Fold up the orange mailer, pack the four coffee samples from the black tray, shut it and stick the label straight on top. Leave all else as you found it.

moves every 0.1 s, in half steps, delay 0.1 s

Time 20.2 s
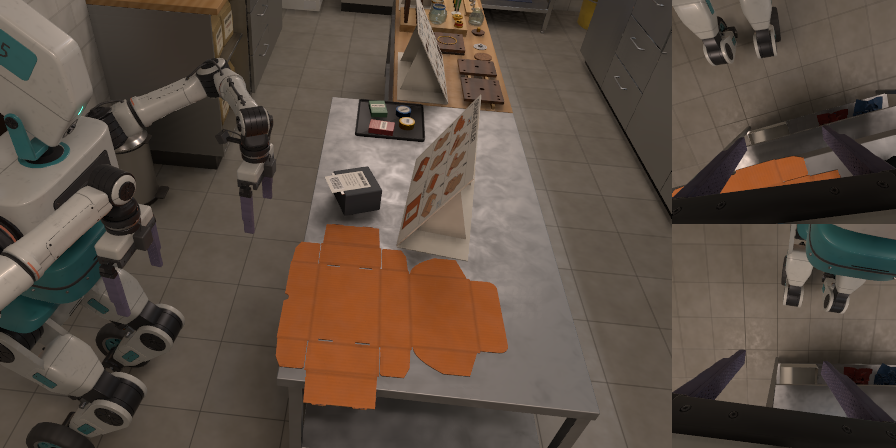C542 R409717440500600500522500597128e371661376 L461728514500600500522500597128e429671581

hold
E510499
E533498
E559497
E571497
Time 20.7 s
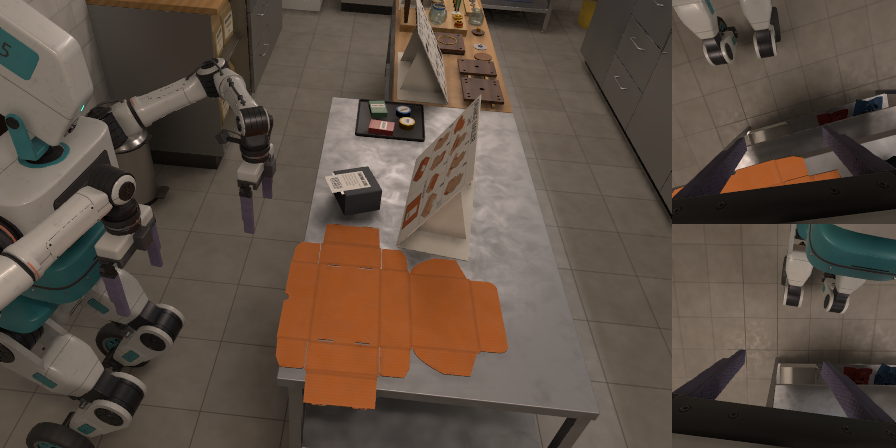C542 R409717440500600500522500597128e371661376 L461728514500600500522500597128e429671581

E561497
hold
hold
hold
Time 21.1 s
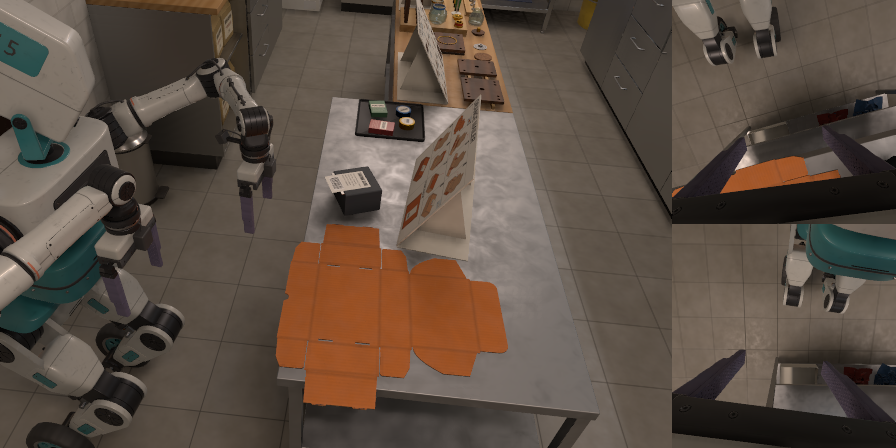C542 R409717440500600500522500597128e371661376 L461728514500600500522500597128e429671581

hold
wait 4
L504502499500500498500
L509504495499500494500
L515506492497502492500
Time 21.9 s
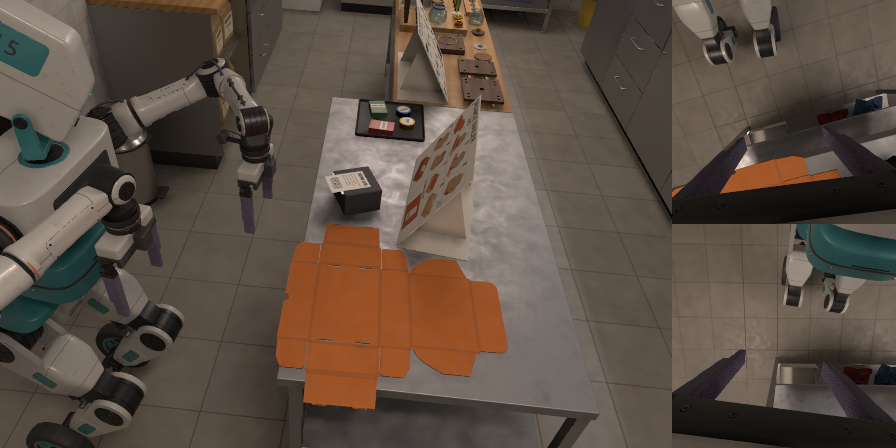C542 R408717440500600500522500597128e371661376 L461728514501600500522500597128e429671581

L523508491498504488500
L532510488496504483500
L537510481495506479500
L542510478493508475500
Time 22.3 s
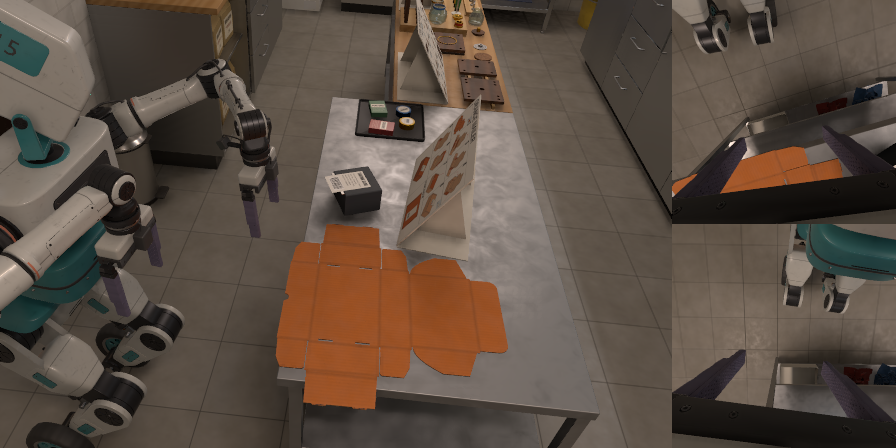C542 R409717440500600500522500597128e371661376 L466730512510599498524500597128e429672581

L548508472492508471500
L553504467490510468500
L554500459487514466500
L553496453483518461500
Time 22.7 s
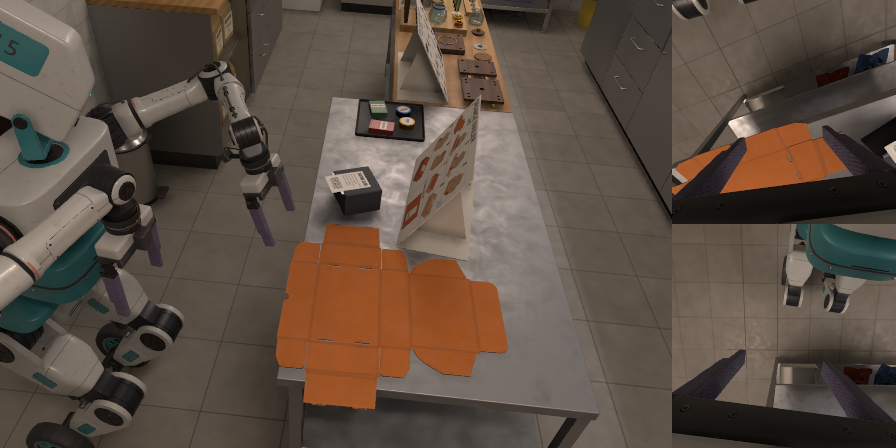C542 R408717440500600500522500597128e371661376 L477732506531595491531499595128e429673582

L550488444480520459500
L543484439477524460500e498520516
L533480436475526462500e495518522
L519478436472528466500e492520525
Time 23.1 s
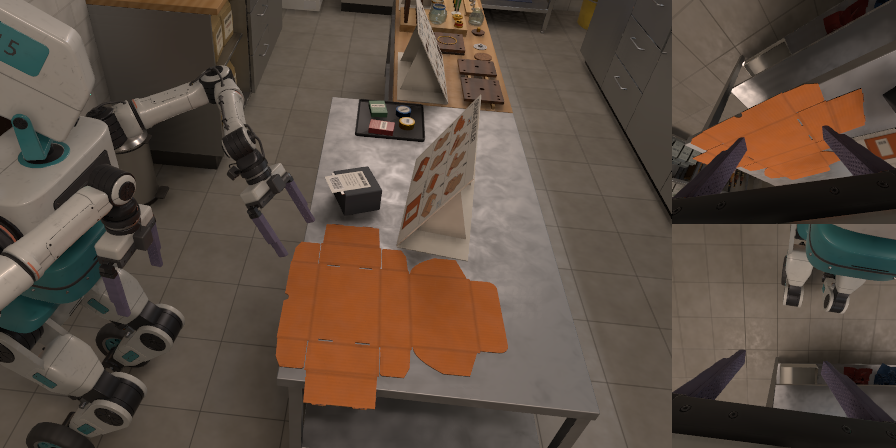C542 R409717440500600500522500597128e371661376 L488729494554579472545501589128e429678585

L503476438470532468500e490526529
L484476439470534472500e487526535
L466476443469536473500e488530531
L449476446469540475500e485532532
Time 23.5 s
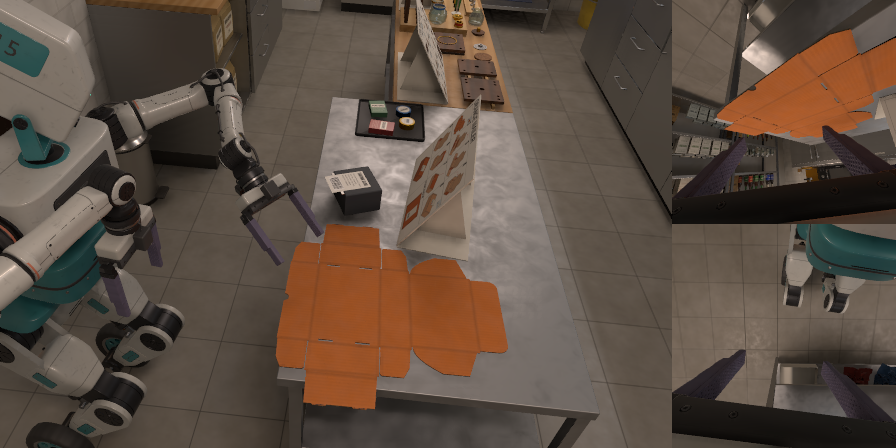C542 R409717440500600500522500597128e371661376 L488724480560556443566505575128e427682590

L430478454471544480500e481528538
L413476461473548480500e479526535
L396472467475550478500e479524531
L380468475477554475500e480518529
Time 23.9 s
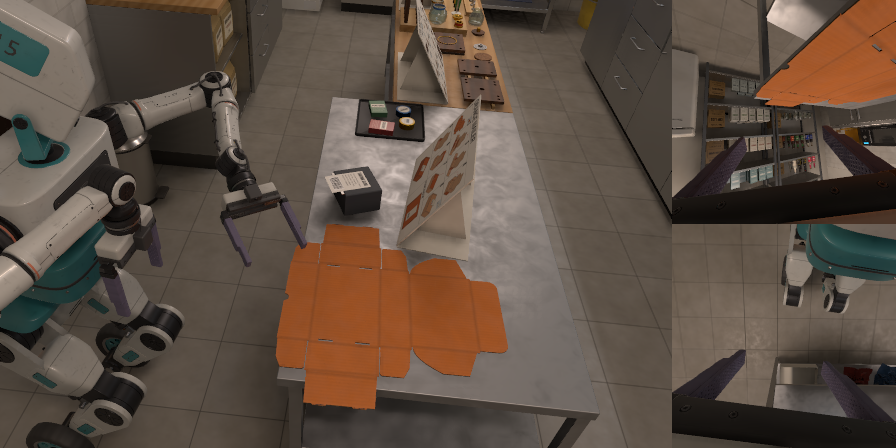C542 R408717440500600500522500597128e371661376 L473719469544531416588506548128e423689598

L366468487480560469500e478512529
L361468499487562460500e481506522
L367474510495562449500e483498520
L384486520502558442500e488490512
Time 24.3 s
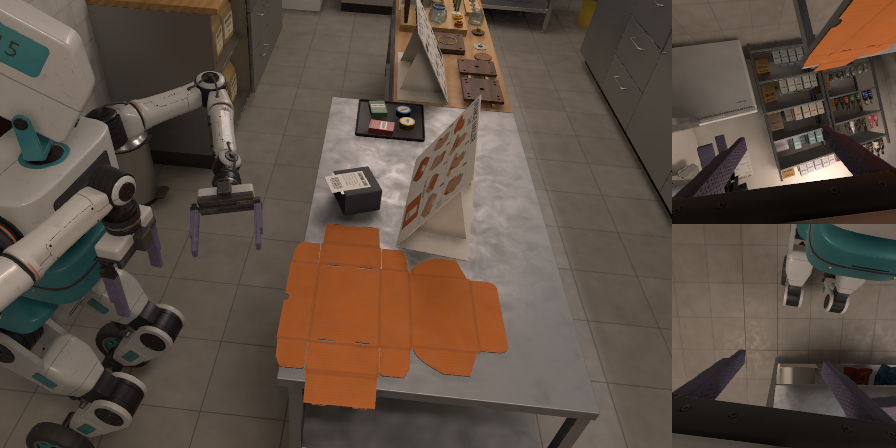C542 R409717440500600500522500597128e371662376 L445712466508512401599486506128e419691604

L410502526507554436500e495486503
L435514531512548431500e495480503
L459528537518542430500e498480498
L482536542522538430500e498474498
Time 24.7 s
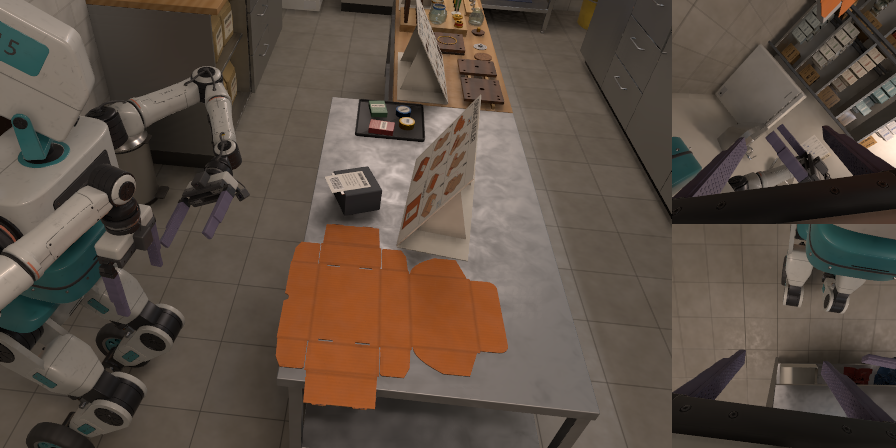C542 R408717440500600500522500597128e371661376 L424712472475522406575443467128e417688606

L505542547526534431500e498474498
L523546554530528433500e496478499
L540542558531522436500e494478501
L554536562535518438500e494478503
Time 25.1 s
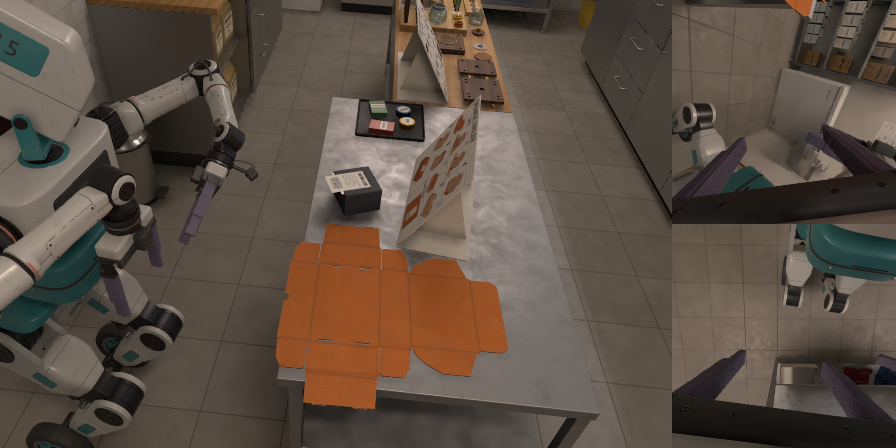C542 R409717440500600500522500597128e371661376 L423722482472554421526425439128e416684606

L567528566536514443500e494480503
L575518569536510446500e494480501
L581508570535504450500e491480505
L583496568533500452500e491484505
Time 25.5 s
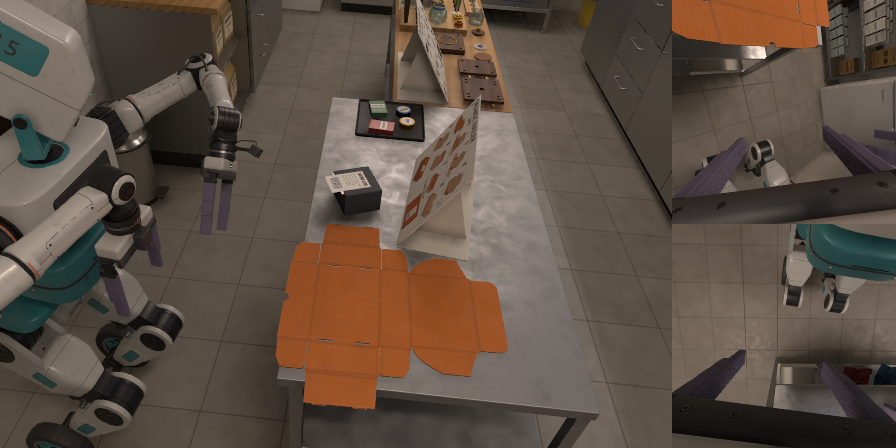C542 R408717440500600500522500597128e371661376 L438728497495581441487441420128e414679607

L579484568530498456500e494488501
L576474565528496459500e494488501
L570470562525492463500e494488501
L563466557523492467500e494490501
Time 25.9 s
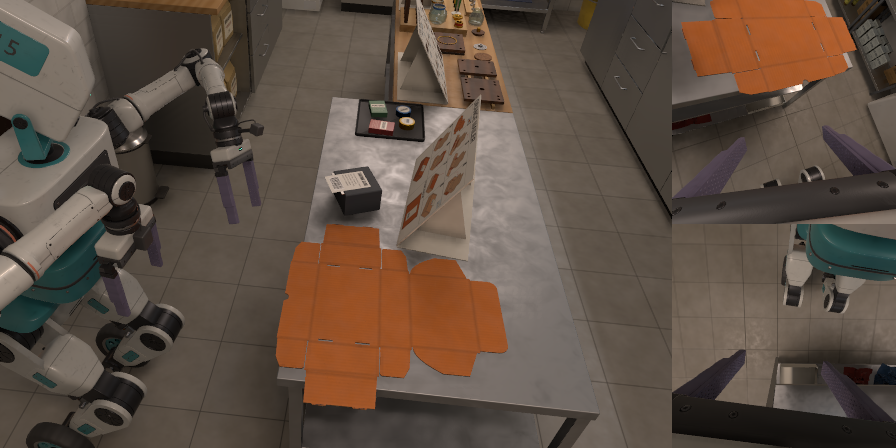C542 R409717440500600500522500597128e371661376 L455725512525589462472469409128e412676608

L555464552520492471500e496492499
L546464545518490474500
L537466540515492478500
L528472532512494484500
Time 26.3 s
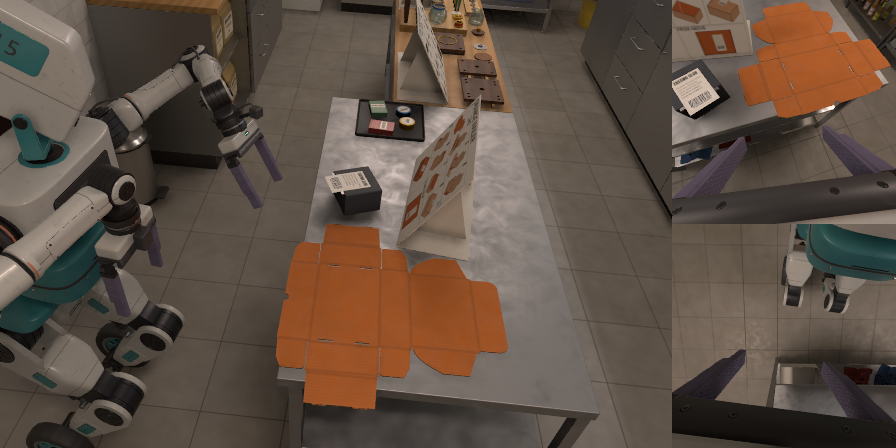C542 R409717440500600500522500597128e371661376 L468717524547585478474490404128e411675608

L523478525508494487500
L516484516505496491500
L507492509503498494500
L504498503502498498500
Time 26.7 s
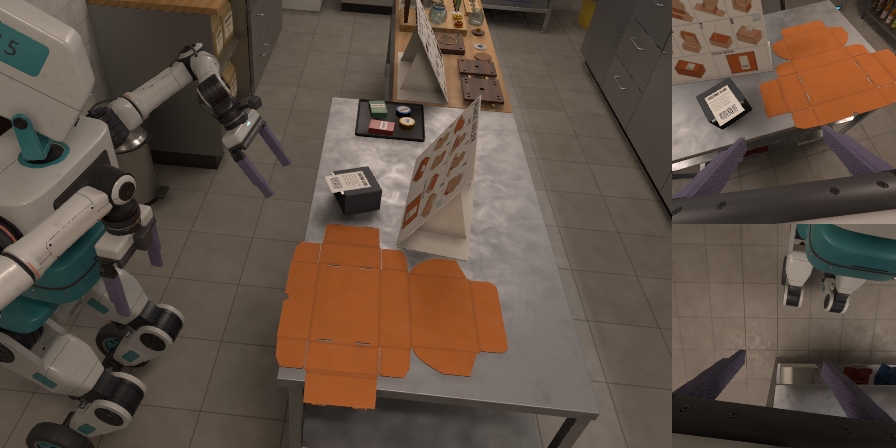C542 R409717440500600500522500597128e371661376 L473712530556581486477499403128e410673609

hold
L500500500
hold
R500500500500502500460 L498500500500500500460
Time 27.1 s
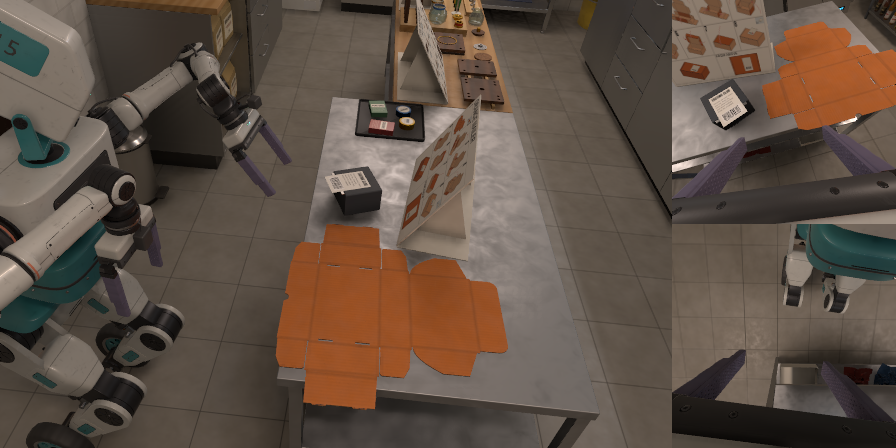C542 R409717440500600500522500597128e371661376 L473711531557581487478500403128e410673608

R507500495502514498460 L498500500500500500460
R514498488503528494460 L500500500500500500460
R523496479505548493460 L500500500498500500460
R530496474507564491460 L500500500498500500460
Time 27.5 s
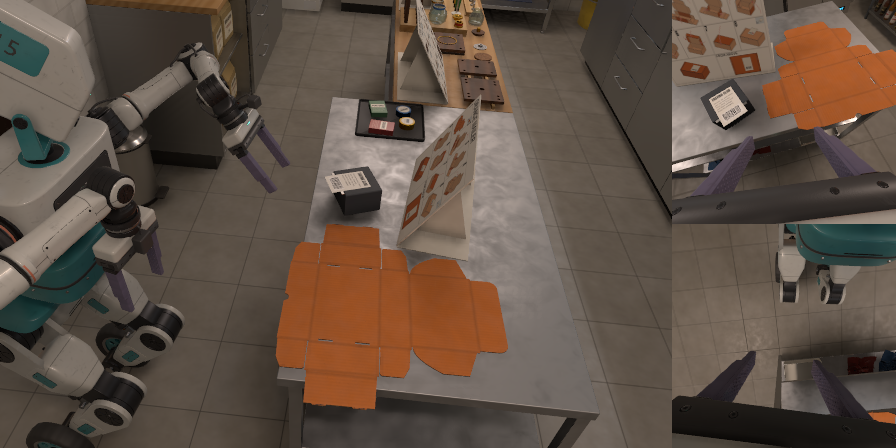C542 R411717438503600501537498593088e369661375 L473711531557581487478500403090e410673608

R535496469510576489460e468500483 L500500500500500500460
R539494465512584488460e464498483 L500500498502500500460
R539494465514586486460 L500500500500500500460
R539494467516586486460 L500500500500500500478
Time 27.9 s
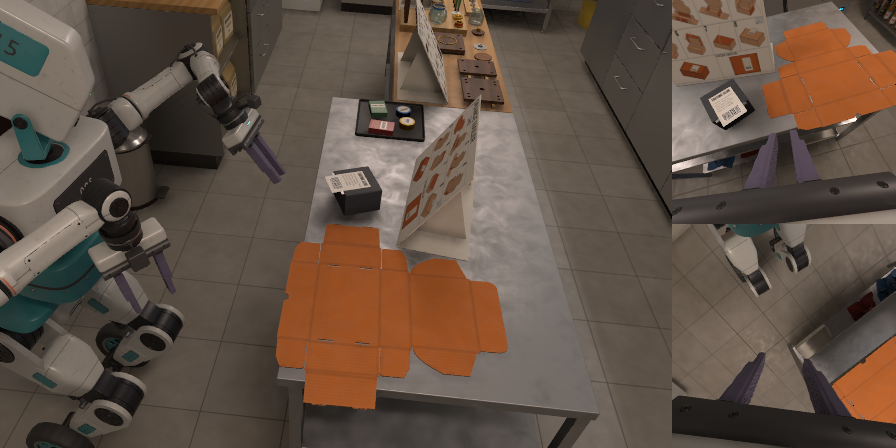C542 R419716431513599505583486554052e363662371 L473711530557581487478500403012e410673608

R537494467518584486460
R537494467518584486476e473504488
R537494467520584487500e475502490
R537494469522584487500e477502491
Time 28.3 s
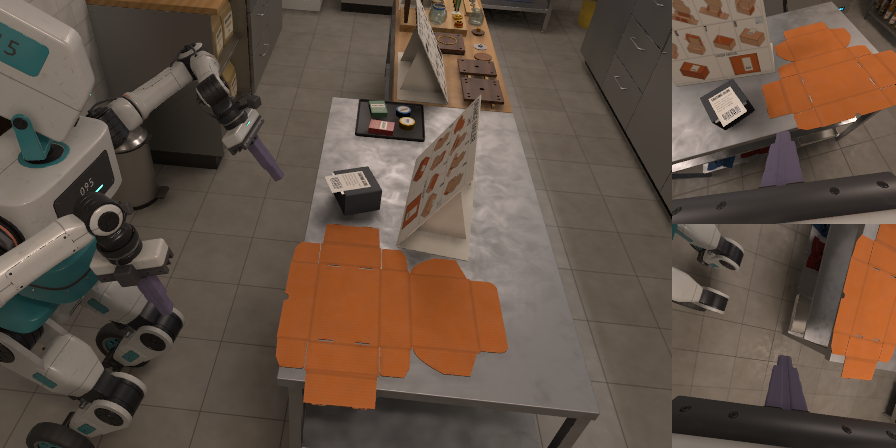C542 R427715424527596506596474491000e357664368 L473711530557581487478500403000e410673608

R535494469524584485500
R533494468527584484500
R533494468527582482500
R533494468527582482500
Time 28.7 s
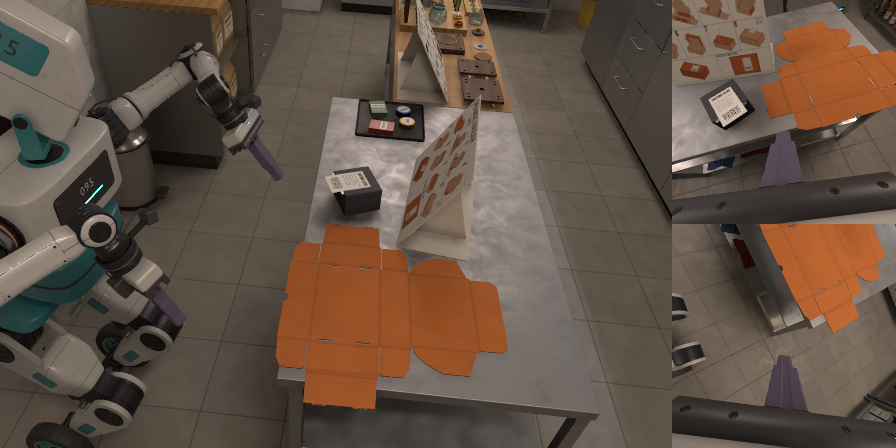C542 R435713416541591502566472430000e353665366 L473711530557581487478500403000e410673608

R530494470529580480500e488502496
R528494472531578480500e488498498
R526494473529572480500e494498499
R523494477525564481500e500498500
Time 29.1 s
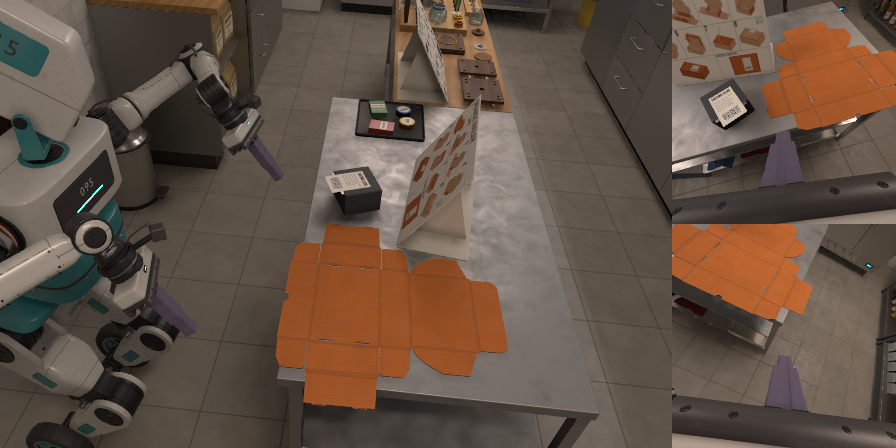C542 R441712410552585494510486401000e350666365 L473711530557581487478500403000e410673608

R517496482520546487500
R510498489513530492500
R505498495505516495500
R502500498500504498500
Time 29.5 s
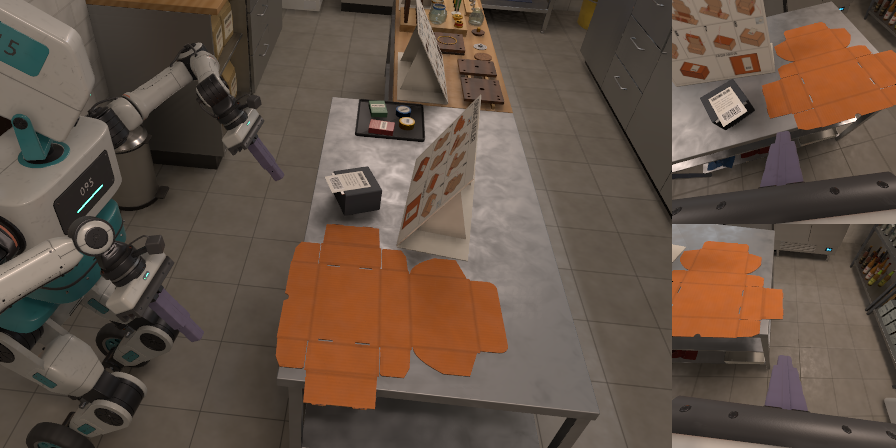C542 R445711406557581487478500402000e350666365 L473711530557581487478500403000e410673608

R500500500
hold
hold
R500490500e498490500 L500492500e500496502
R500478500e498478500 L500480500e500484502
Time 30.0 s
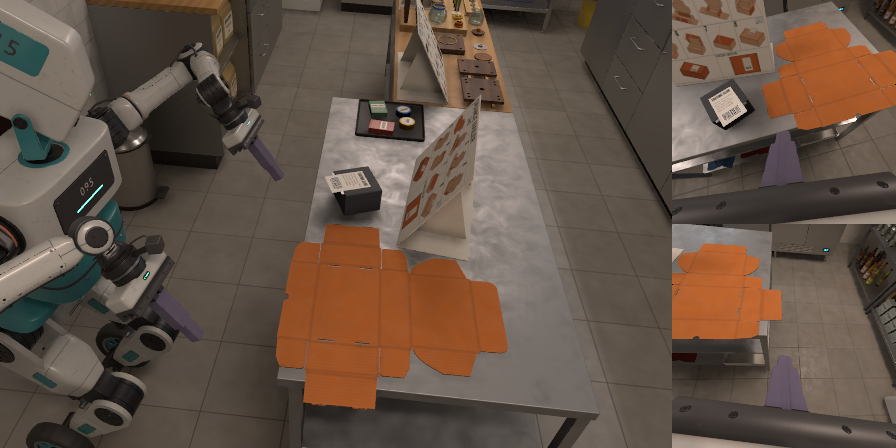C542 R445711406557581487478500403000e351666365 L473711530557581487478500403000e410673608

R500474500e500474500 L500474500e500476502
R500484500e500482500 L500482500e499482504
hold
hold
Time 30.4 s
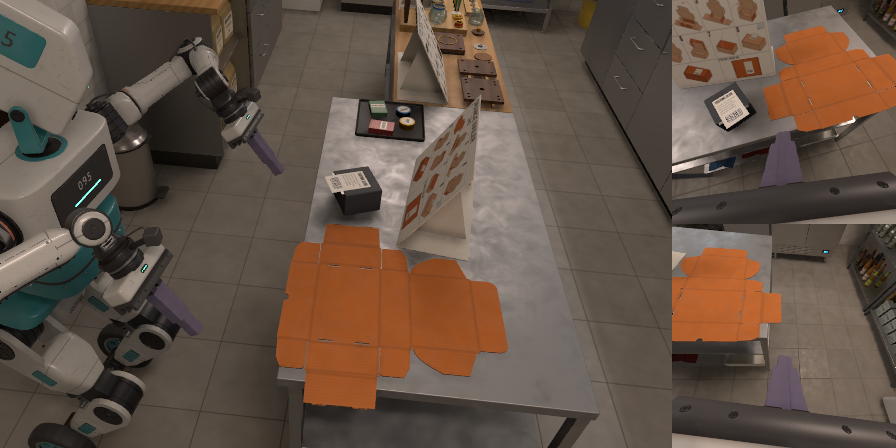C542 R445707406557581487478500403000e350661365 L473707531557581487478500403000e410669609

hold
hold
B501500500
B510500500
B525500500
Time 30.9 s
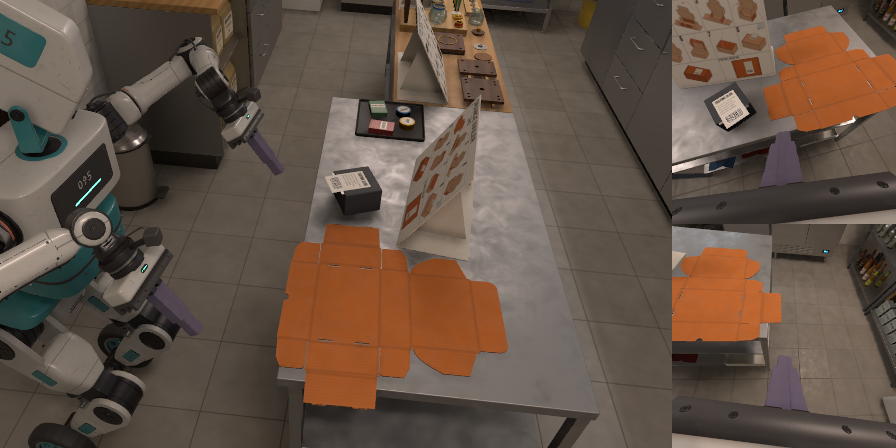C542 R445707406557581487478500403000e351661365 L473707531557581487478500403000e410669609

B539500500
B545500500
B543500500
B533500500
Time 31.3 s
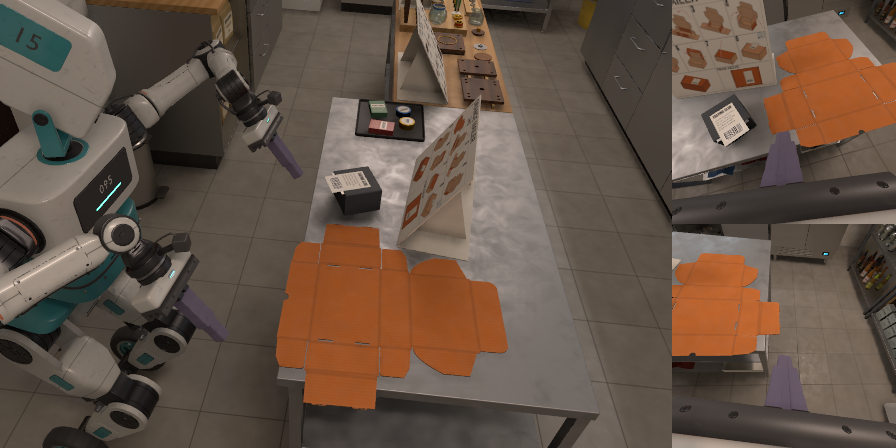C542 R460707403557581487478500403000e365661362 L488707527557581487478500403000e425669605

B517500500
hold
hold
hold
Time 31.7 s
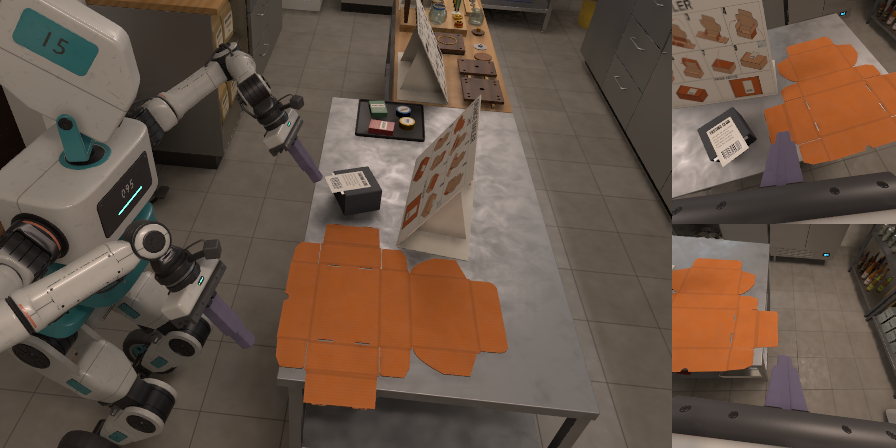C542 R469707401557581487478500403000e374661360 L497707525557581487478500403000e434669603

hold
hold
R509510507501498504500 L498512498501498504500
R520524515501496508500 L498526498501494510500
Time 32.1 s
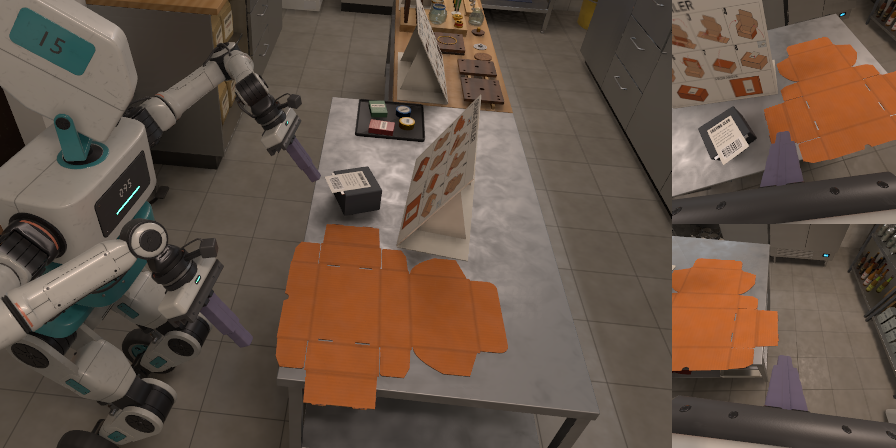C542 R468707401557581487478500403000e374661360 L496707525557581487478500403000e434669603

R535540523502492514500 L501546496502492516500
R544552530503490519500 L497560494503488521500
R554562536503488521500 L495574491505486523500
R555568538503488523500 L495582491505488525500
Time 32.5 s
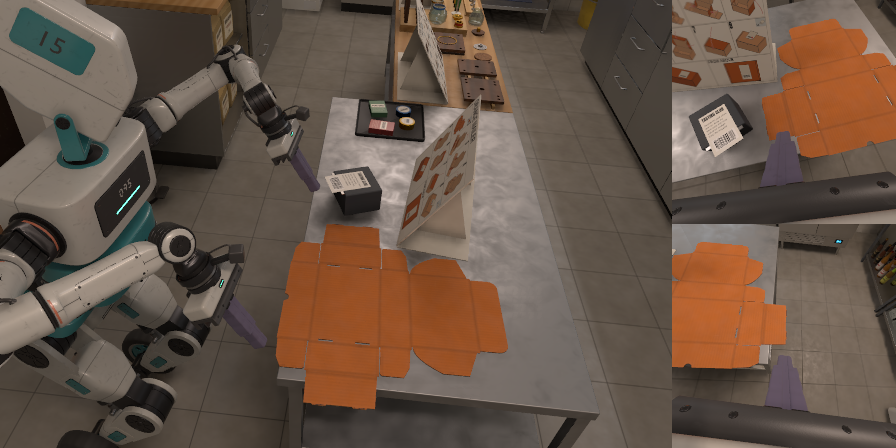C542 R475715406549587491483500401000e384660364 L496716524548587492484499401000e438670599

R550574535503488519500 L497584492503490521500e526514475
R538580530504490515500 L499582494500492512500e519518482
R522582517503494508500 L499570496501496506500e511520493
R509576507 L498560498
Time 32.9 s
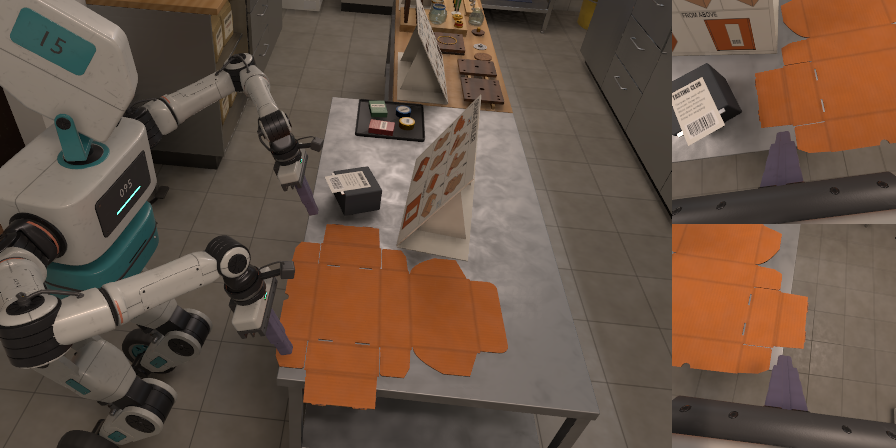C542 R486731413535593497492500400000e401663372 L495735522535594497492500400000e444673594

R504556503500500500500e510514501 L498542498
R502536502 L498526500
R500516500 L500512500
R498506500
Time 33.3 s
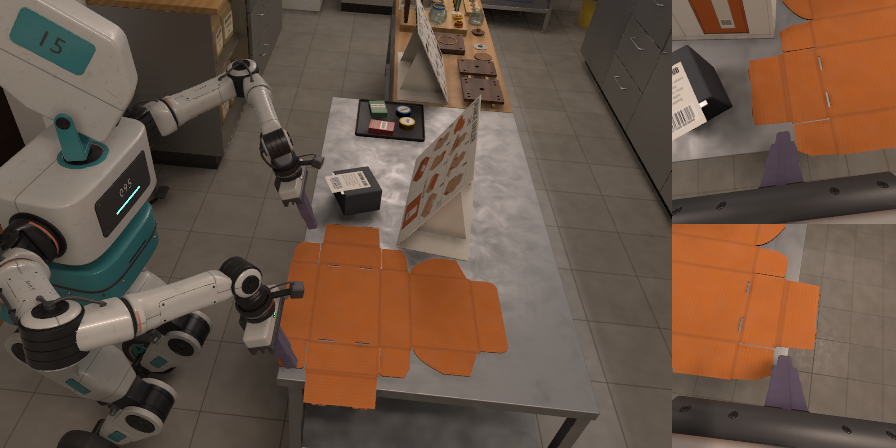C542 R488744415534594497492500400000e405667373 L495745522534594498493500400000e445676593

hold
hold
R500516500 L502516498
R502534500 L502534498
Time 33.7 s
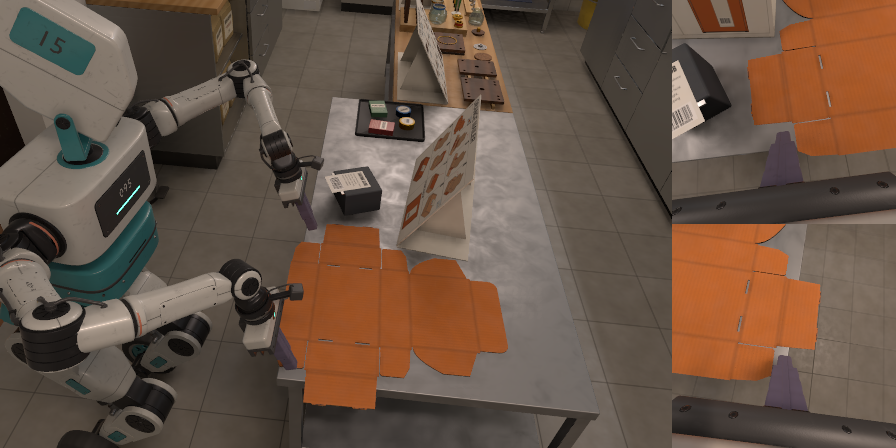C542 R487745415534594498492500400000e405667373 L495745522534594498493500400000e445677593

R502540502 L502540498498500500500
R502534502 L502534498
R502518502 L500518498
R500506500 L500506500
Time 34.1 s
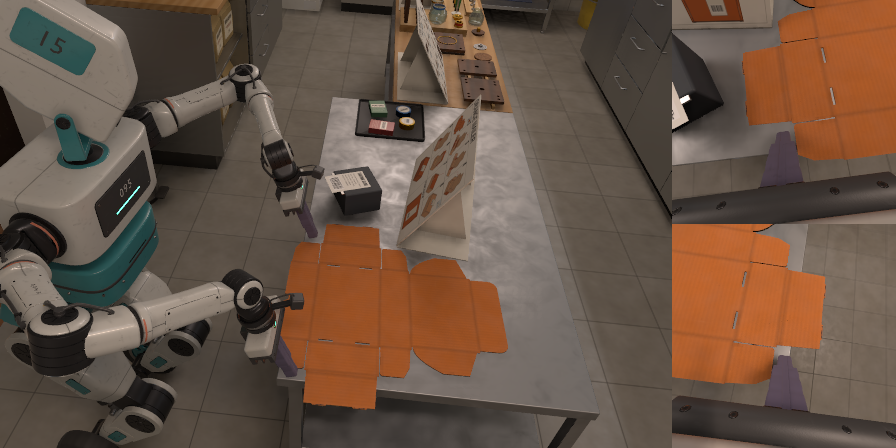C542 R488753415534594497492500400000e406671373 L496753521534594497493499400000e446680593

hold
hold
R500502500 L500502500
R500504500 L500504500
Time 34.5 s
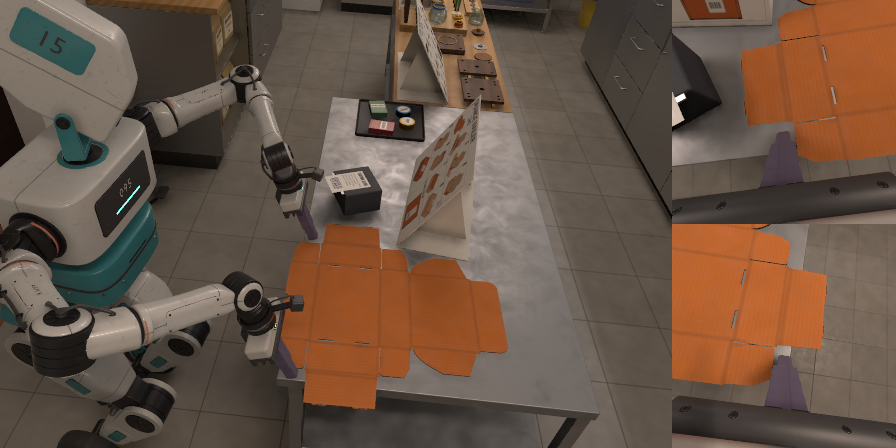C542 R488754415534594498492500400000e406671373 L496754521534594497493499400000e446680593

R500504500
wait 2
R501502506 L499502492
R502500514 L498502486
R501500518 L498500484
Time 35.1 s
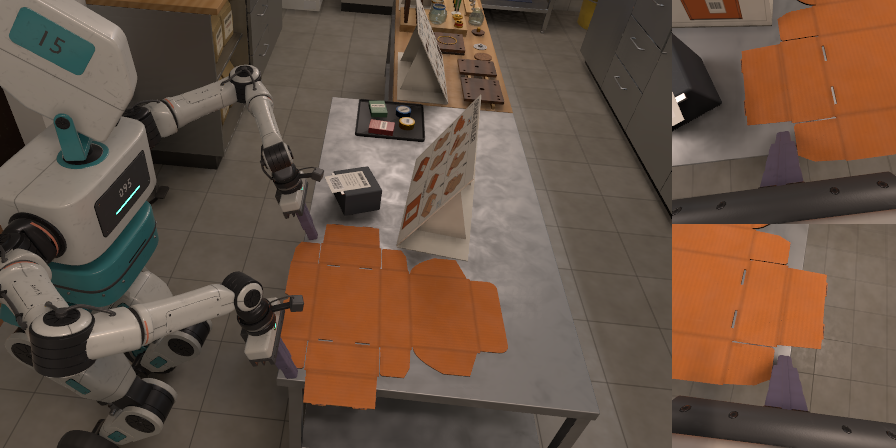C542 R488754415534594497492500400000e407671373 L496754521534594497493500400000e446680593

R502500514 L500500486
L501500490
hold
R501494508504498499500 L499494492494500499500
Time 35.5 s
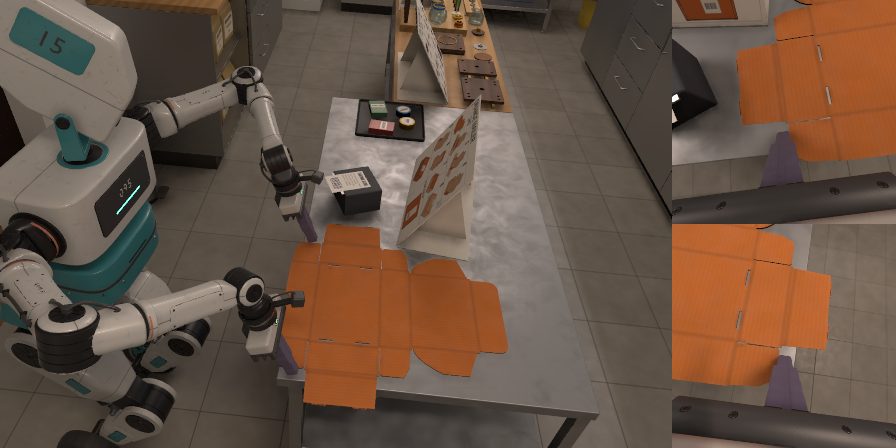C542 R488754417534594497492499400000e408671375 L496754519534594498493501400000e448680591

R501486508510498497500 L499486492490500501500
R501476510516498498500 L499476490484502502500
R500470514518498499500 L500470488480502501500
R501466518521500497500 L500464484480502501500
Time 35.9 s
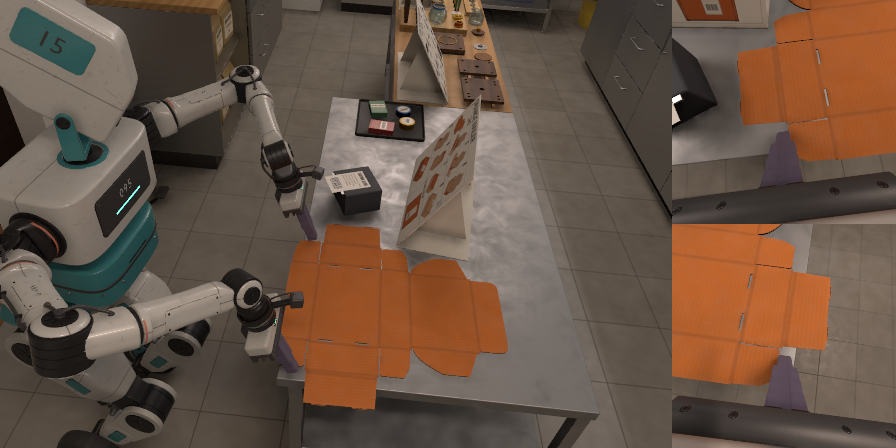C542 R488751417534594502492505400000e406671373 L495751519534594493493495400000e446680593

R503462523521500497500 L499462478480500501500
R502464529520498499500 L498464471480500501500
R504468531518498499500 L498470471482500501500
R503482523512500500500 L497482477488500500500
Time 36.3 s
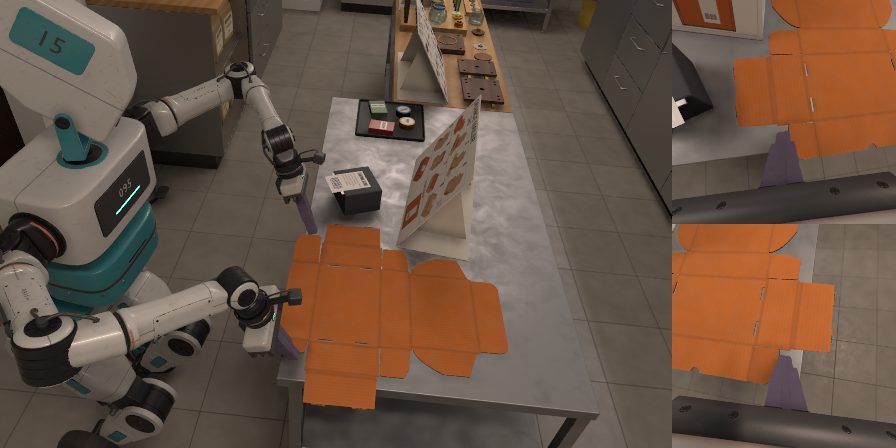C542 R488743421536592515493518402000e402672370 L495743515533592480493481402000e442680598

R501496508504500501500 L499494490496500499500
R498512484488500500500 L502512516512502500500e503488494
R497526461472500500500e510482514 L503526539529502498500
R499544464469500502500e519484521 L503544537533500497500
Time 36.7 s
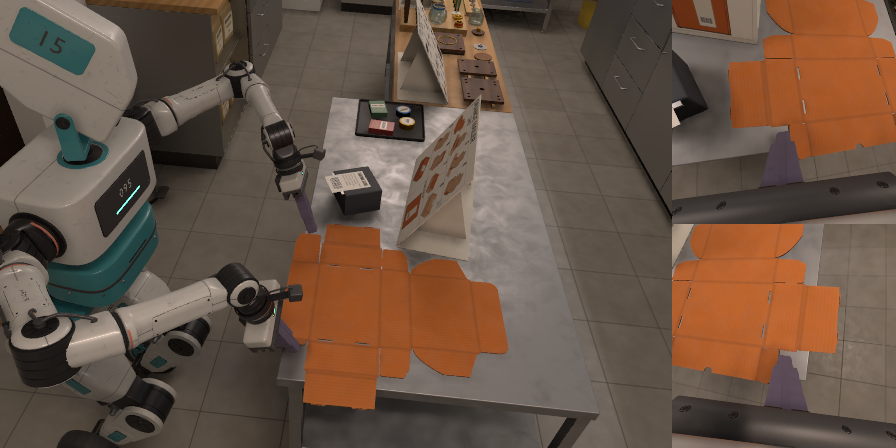C542 R488742422536592515493519402000e402671370 L495741515533592479493480402000e442679597

R499554476473500502500 L503556525527500498500
R500540488484500502500 L502540512516500500500
hold
hold
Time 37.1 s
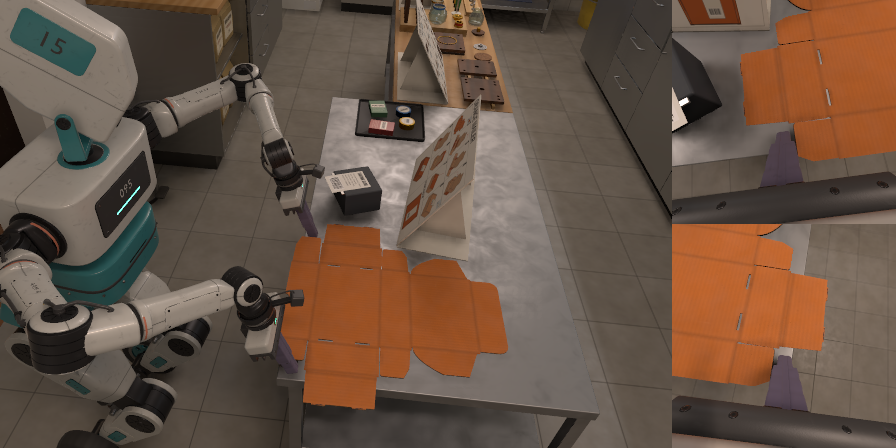C542 R488751416534594498493500400000e406670374 L496751520534594497492499400000e446679592

hold
hold
R499508504 L501508494
R499516508500502500500 L499516490
R498514512 L500514486
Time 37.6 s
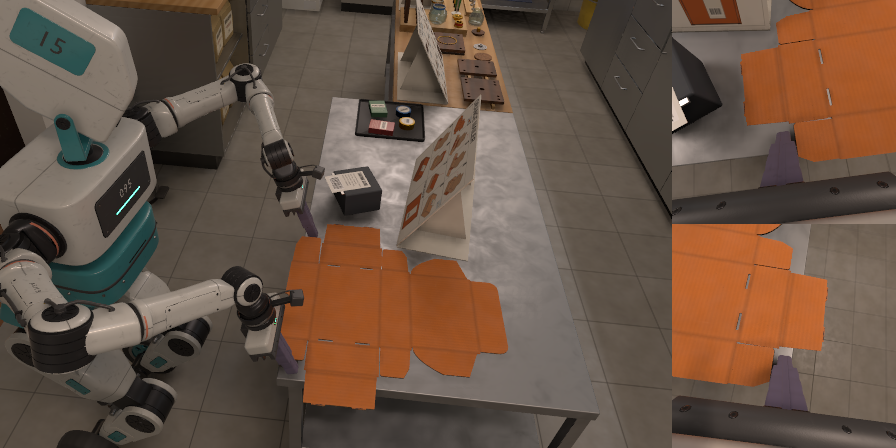C542 R488752416535594498493500400000e407670374 L496752520534594497492500400000e447679592

R500504514504500501500 L500504484496500499500
R500494514525500497500 L498492486474500500500
R500486516547500496500 L498484484451502503500
R501478522555500496500 L497478479447502505500
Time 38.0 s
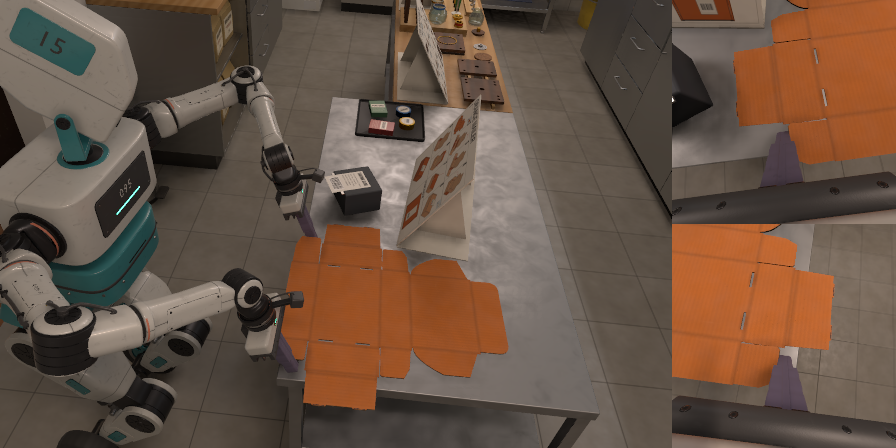C542 R488753419535594504492508401000e405672372 L496753517534594490493492401000e445681594

R504474527549500495500 L498476473453500504500
R503476533531500496500 L497478465469498502500
R505482539 L498480459
R505486547494500501500 L496486453506500499500e536478461
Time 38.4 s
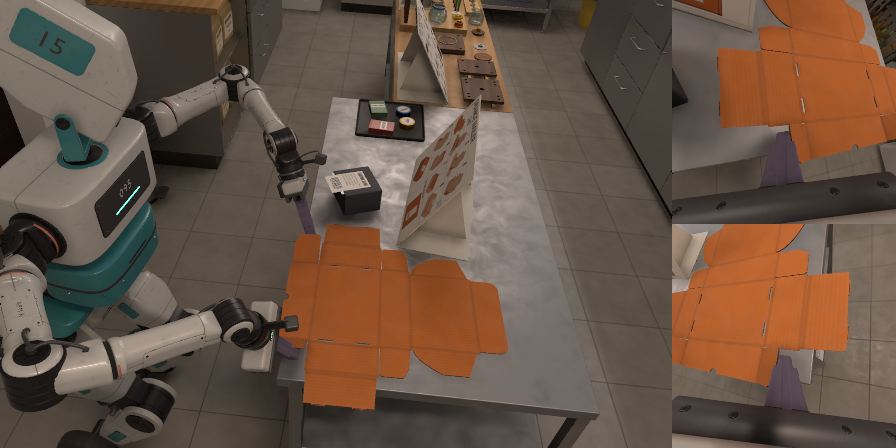C542 R488747424537586536493541409000e397680365 L495747511531586459493459409000e437686604

R505488553482500501500 L497488447518500499500
R504490557476500501500e553452554 L498490443524500499500
R506496559473500502500 L496494441525500497500
R504510555480500501500 L496510445519500497500
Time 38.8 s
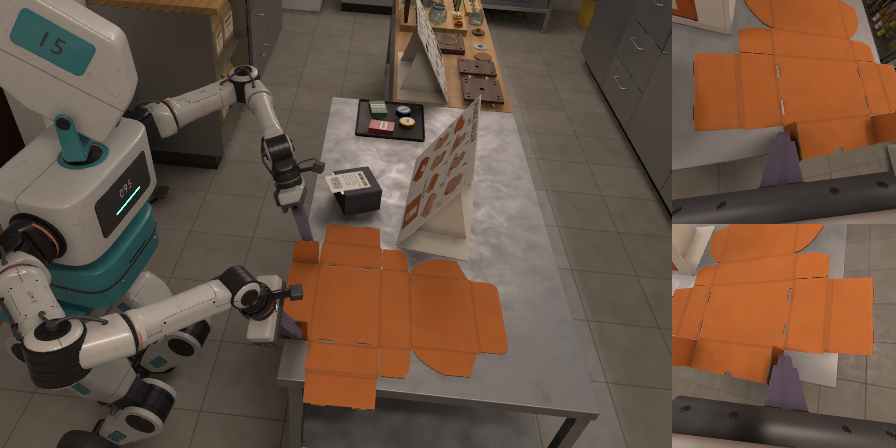C542 R489745436537589526493531405000e406673372 L494745500531589468493469405000e447680592

R503524549488500500500 L496524453512500498500
R503532533 L497534467
R502534516 L498534484
R501522506 L499522494
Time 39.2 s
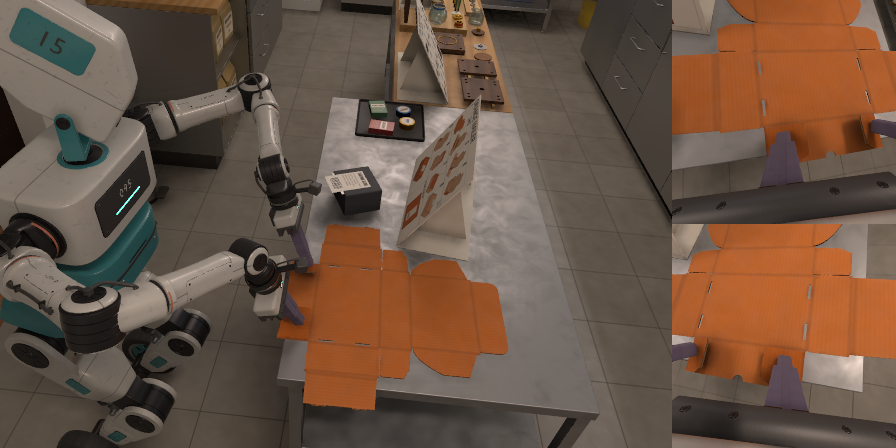C542 R490749446536592516492520402000e415670383 L494749490533592478492479402000e455679577

R500504498 L500502502
R498468484496500499500 L502468516504500501500
R497434467492500501500 L503434533508500499500
R497410449484500502500 L505410551516500498500
